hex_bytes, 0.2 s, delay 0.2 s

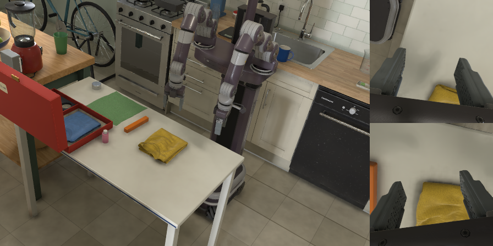R 72 1107 1699, 0 100 0, 97 0 -24, 73. L 310 1106 1542, 1 100 1, -39 1 -92, 67. Base. Camera 2048, 7 58 81, 99 -12 0

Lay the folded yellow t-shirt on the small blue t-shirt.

7B17D882E8187D96493916F385E8267C57F387B4A9800800800
